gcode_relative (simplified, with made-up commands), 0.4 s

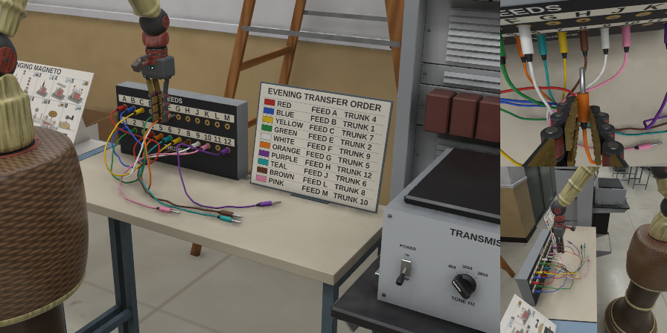R 637 157 210, 2 0 -100, 11 -99 0, 12. Base. Camera -638 -1324 803, 70 62 -36, 66 -75 -1

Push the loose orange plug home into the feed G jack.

G91 G1 X31.5 Y26.8 Z-21.7 A-0.3 B0.3 C1.8 S0.0
